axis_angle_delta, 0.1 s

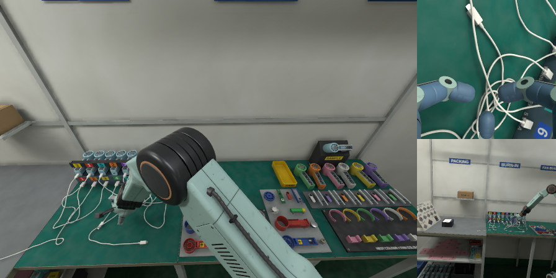R 571 317 69, 50 30 -81, 84 -39 37, 29, tips 0 -22 133, 19 11 133, -19 11 133. Base. Camera 50 169 731, 71 -38 -59, -47 -88 0

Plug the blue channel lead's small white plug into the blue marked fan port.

position: -1.4 0.4 0.1; rotation: -0.30 0.23 0.93 11.3; gripper: 2.9; thumb: 0.0 0.0 0.0; index: 0.0 0.0 0.0; middle: 0.0 0.0 0.0
base: 0.0 0.0 0.0
